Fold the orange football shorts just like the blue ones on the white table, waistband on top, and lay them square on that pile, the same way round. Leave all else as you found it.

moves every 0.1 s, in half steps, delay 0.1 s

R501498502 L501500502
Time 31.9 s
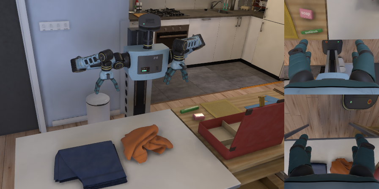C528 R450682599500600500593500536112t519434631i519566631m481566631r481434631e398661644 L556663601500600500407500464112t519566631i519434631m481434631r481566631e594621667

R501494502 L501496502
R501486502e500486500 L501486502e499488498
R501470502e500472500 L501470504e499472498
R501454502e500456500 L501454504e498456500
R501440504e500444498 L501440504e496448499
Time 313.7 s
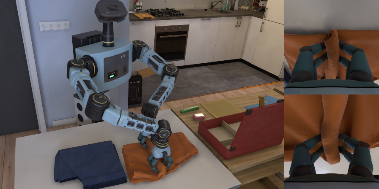C528 R528721478500600500594500535038t518472631i519527631m481527631r481473631e455642481 L514722518500600500593500536006t519513627i519491626m481489627r481511627e543646586

Rt500512497i500482495m500481495r500519495 Lt500504502i500494502m500496501r500504501
Rt500522493i500468488m500467488r500533488 Lt500509503i500488503m500489503r500511503
Rt500526490i500463482m500462481r500538481 Lt500511502i500487503m500487503r500513503
Rt500515495i500478491m500477490r500523490 Lt500511502i500487503m500487503r500514503
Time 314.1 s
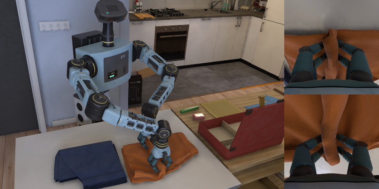C528 R528722478500600500594500535016t518482629i519514628m481515628r481485628e455642481 L514722518500600500593500536014t519516629i519486629m481486629r481514629e543646586

Rt500506499i500492498m500489497r500511496 Lt500510502i500489502m500488502r500512502
Rt500502501i500497501m500495500r500506499 Lt500507501m500490501r500511501
Rt500501501i500500501m500497500r500503500 Lt500505501i500494501m500491501r500509501
Rt500500501i500501501m500499500r500502500 Lt500498500i500505499m500504500r500497500
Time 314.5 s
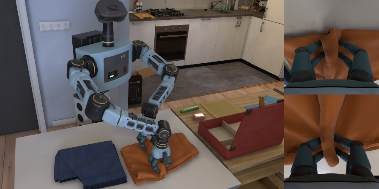C528 R528722478500600500594500535006t518487628i519508627m481510627r481489627e455642481 L514721518500600500593500536035t519526631i519474631m481475631r481524631e543646586

Rt500496502i500506503m500504502r500497502 Lt500489497i500517495m500517496r500483496
Rt500492502i500511503m500510503r500491503 Lt500479493i500531488m500531489r500469489
Rt500491502i500513503m500512503r500489503 Lt500476490i500535483m500535483r500465483
Rt500491503i500513503m500512503r500488503 Lt500485495i500521491m500521491r500479491
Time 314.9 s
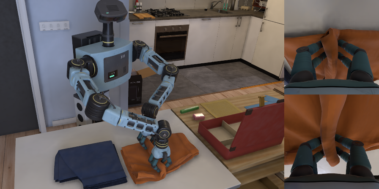C528 R528722478500600500594500535011t518485629i519512629m481513629r481487629e455642481 L514722518500600500593500536015t519517629i519486628m481487628r481514628e543646586

Rt500492502i500512502m500511502r500489502 Lt500494499i500509497m500512496r500488496
Rt501493502i500510502m500509502r500490502 Lt500497501i500504500m500506499r500493499
Rm500508501r500492501 Lt500499501i500501501m500503500r500496500
Rt500502500i500498500m500497500r500503500 Lt500500501i500501501m500502500r500497500
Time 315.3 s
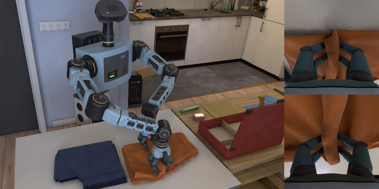C528 R528721478500600500594500535029t518477631i519523630m481523631r481478631e455642481 L514722518500600500593500536006t519513628i519491627m481489628r481511628e543646586

Rt500510497i500486496m500486496r500514496 Lt500503502i500497502m500498501r500502501
Rt500517494i500475491m500475491r500525491 Lt500507502i500492502m500492502r500508502
Rt500519492i500472488m500471487r500529487 Lt500508502i500490502m500491502r500510502
Rt500510497i500485495m500484494r500517494 Lt500508502i500490502m500490502r500510502
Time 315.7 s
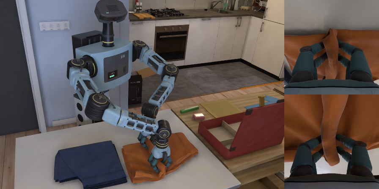C528 R528722478500600500594500535013t519485629i519514628m481514628r481486628e455642481 L514722518500600500593500536011t519515630i519487629m481487629r481513629e543646586

Rt500504500i500494499m500492498r500508498 Lt500507502i500491502m500491502r500509502
Rt500501501i500498501m500496500r500504500 Lm500492502r500508502
Rt500500501i500500501m500498501r500502500 Lt500505501i500494501m500493502r500507502
Rt500500501i500501501m500499500r500501500 Lt500498500i500504499m500502500r500498500
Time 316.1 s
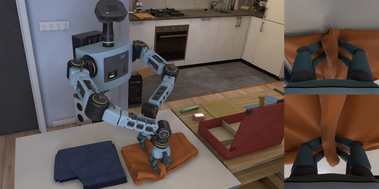C528 R528722478500600500594500535006t519488628i519510628m481511628r481489628e455642481 L514721518500600500593500536026t519521631i519479631m481480631r481520631e543646586

Rt500497501i500504501m500502501r500498501 Lt500492497i500513496m500512496r500488496
Rt500495502i500507502m500506502r500493502 Lt500485495i500522492m500521492r500479492
Rt500494502i500508502m500507502r500492502 Lt500484494i500523490m500523490r500478490
Rt500493502i500508502m500508502r500492502 Lt500491497i500513495m500513495r500487495
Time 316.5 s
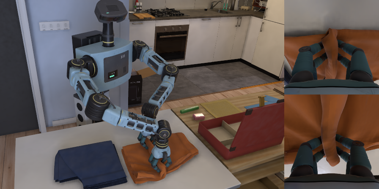C528 R528721478500600500594500535011t519486629i519513629m481513629r481487629e455642481 L514722518500600500593500536007t519513628i519490628m481489628r481511628e543646586

Rt500493502i500508502m500508502r500492502 Lt500496499i500506498m500507498r500493498
Rt500500501i500500501m500499501r500501501 Lt500498500i500504499m500505499r500495499
Rt500506499i500492498m500491498r500509498 Li500504499m500504499r500496499
Rt500512496i500483494m500482494r500518494 Lt500499501i500502500m500503500r500497500
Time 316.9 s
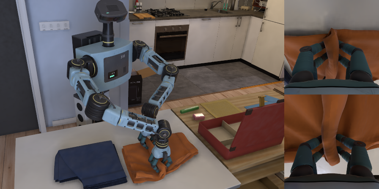C528 R528721478500600500594500535017t519483630i519517630m481517630r481483630e455642481 L514722518500600500593500536007t518513629i519490628m481489628r481511628e543646586

Rt500513495i500480492m500480491r500520491 Lt500500501i500501501m500501501r500499501
Rt500510496 Lt500496499i500506498m500507498r500493498
Rt500507498i500489496m500487495r500513495 Lt500492497i500512495m500512495r500488495
Rt500513495i500482491m500480490r500520490 Lt500487494i500520490m500520490r500480490
Rt500515494i500479489m500477488r500523488 Lt500486494i500521489m500521489r500479489
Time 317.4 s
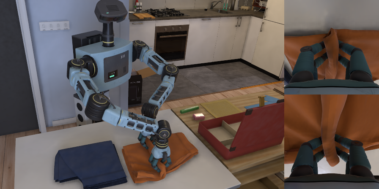C528 R528722478500600500594500535005t519488629i519509628m481510629r481489629e455642481 L514722518500600500593500536006t518512629i519490629m481490629r481511629e543646586

Rt500522488i500469479m500468478r500533478 Lt500479489i500530481m500531480r500469480
Rt500523487i500468478m500467477r500533477 Lt500477487i500533477m500534476r500465476
Rt500524486i500467476m500465475r500534475 Lt500476486i500534475m500535475r500465475
Rr500535475
Ri500466476
Lm500535474
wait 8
R498500501 L500498502
R498496501 L500494502
R498490501 L500488502
R500484502 L500484502
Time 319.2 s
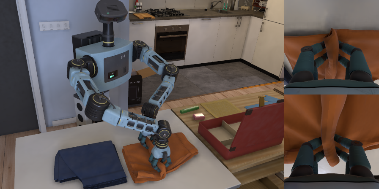C528 R528721478500600500594500535004t519489629i519509628m481510629r481490629e455642481 L514721518500600500593500536004t518511629i519491628m481490629r481510629e543646586

R500478502 L500480502
R500476502 L500476502
R500474502 L500474502
R498474501 L500472502
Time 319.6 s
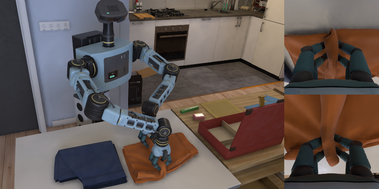C528 R528718478500600500594500535003t518489629i519509628m481510629r481490629e454641480 L514718518500600500593500536004t518511629i519491628m481490629r481510629e544645586

R498472501 L500472502
R500468502 L500470502
R499466504 L499468504
R499464504 L499466504
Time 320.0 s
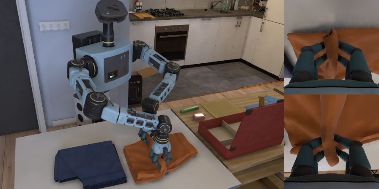C528 R528714478500600500594500535003t518489629i519509628m481510629r481491629e453639480 L514714518500600500593500536004t518511629i519491628m481490629r481510629e545643586

R500462502 L500462502
R500460502 L500460502
R500458502 L500458502
R500456502 L499456504
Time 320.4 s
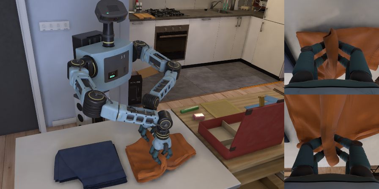C528 R528708478500600500594500535003t518489629i519509628m481510629r481491629e453637479 L514708518500600500593500536004t518511629i519491628m481490629r481510629e546640587

R499454504 L500454502
R499450504e499478498 L500452502
R500448502e499476498 L500450502
R500446502e500474498 L499448504
